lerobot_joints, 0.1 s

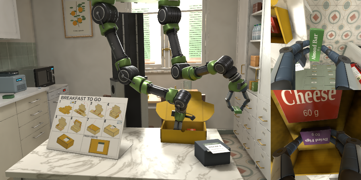R joints -34 16 61 36 -97 74, 388 59 883, -10 -12 -99, 78 -62 0, 70, tips 0 -43 145, 12 44 147, -12 44 147. L joints 3 13 93 -27 -77 -132, 597 288 1048, 4 -4 -100, 63 77 0, 27, tips 0 21 145, 12 -23 146, -12 -23 146. Torso joints 827. Base. Camera 1455 -690 1381, -89 42 -18, 43 90 -4
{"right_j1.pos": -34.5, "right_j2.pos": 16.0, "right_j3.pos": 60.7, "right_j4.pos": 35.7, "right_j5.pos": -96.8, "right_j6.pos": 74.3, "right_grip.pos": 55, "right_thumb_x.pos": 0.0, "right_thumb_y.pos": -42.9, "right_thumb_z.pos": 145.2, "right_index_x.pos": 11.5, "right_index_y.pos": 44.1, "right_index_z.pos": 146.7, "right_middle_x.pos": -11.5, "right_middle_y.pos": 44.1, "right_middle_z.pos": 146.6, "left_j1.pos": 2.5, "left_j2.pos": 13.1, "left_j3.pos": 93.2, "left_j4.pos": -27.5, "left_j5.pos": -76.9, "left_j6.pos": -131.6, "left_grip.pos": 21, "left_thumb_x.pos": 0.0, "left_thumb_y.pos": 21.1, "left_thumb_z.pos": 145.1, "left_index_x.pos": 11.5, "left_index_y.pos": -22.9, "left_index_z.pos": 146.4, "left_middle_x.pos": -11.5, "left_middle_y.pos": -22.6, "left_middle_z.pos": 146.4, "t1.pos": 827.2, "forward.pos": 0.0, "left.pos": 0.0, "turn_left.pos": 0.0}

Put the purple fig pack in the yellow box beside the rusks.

{"right_j1.pos": -34.5, "right_j2.pos": 16.0, "right_j3.pos": 60.8, "right_j4.pos": 35.7, "right_j5.pos": -96.8, "right_j6.pos": 74.3, "right_grip.pos": 57, "right_thumb_x.pos": 0.0, "right_thumb_y.pos": -44.9, "right_thumb_z.pos": 145.2, "right_index_x.pos": 11.5, "right_index_y.pos": 46.1, "right_index_z.pos": 146.7, "right_middle_x.pos": -11.5, "right_middle_y.pos": 46.1, "right_middle_z.pos": 146.6, "left_j1.pos": 2.5, "left_j2.pos": 13.1, "left_j3.pos": 93.2, "left_j4.pos": -27.5, "left_j5.pos": -76.9, "left_j6.pos": -131.6, "left_grip.pos": 10, "left_thumb_x.pos": 0.0, "left_thumb_y.pos": 7.7, "left_thumb_z.pos": 140.8, "left_index_x.pos": 11.5, "left_index_y.pos": -11.2, "left_index_z.pos": 143.3, "left_middle_x.pos": -11.5, "left_middle_y.pos": -10.2, "left_middle_z.pos": 142.3, "t1.pos": 827.3, "forward.pos": 0.1, "left.pos": 0.0, "turn_left.pos": 0.0}
